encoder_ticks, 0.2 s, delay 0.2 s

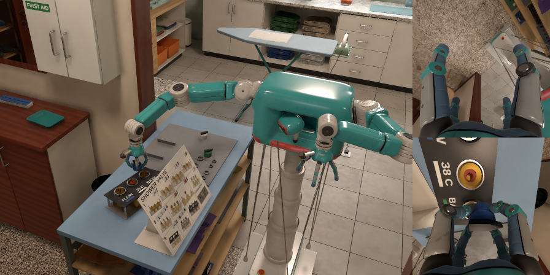R joints 25 80 -37 61 89 -75 132, 376 -688 148, 0 -1 -100, -85 -53 0, 34, tips 0 -24 122, 25 0 122, 0 24 123, -23 0 122. L joints 87 49 -59 110 -79 101 -10, 396 141 390, 0 0 -100, 0 -100 0, 126, tips 0 73 123, 73 0 123, 0 -73 123, -73 0 123. Torso joints 563. Base. Camera 1687 201 1348, -77 -31 -55, -39 92 2
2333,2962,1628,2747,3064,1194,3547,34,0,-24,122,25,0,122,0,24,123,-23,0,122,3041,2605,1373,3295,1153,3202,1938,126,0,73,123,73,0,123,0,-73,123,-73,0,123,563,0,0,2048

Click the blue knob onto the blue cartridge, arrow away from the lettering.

2328,2967,1630,2754,3067,1197,3548,19,0,-2,111,-5,1,105,0,-8,104,5,1,106,3042,2606,1374,3301,1154,3202,1943,126,0,73,123,73,0,123,0,-73,123,-73,0,123,563,96,0,2049
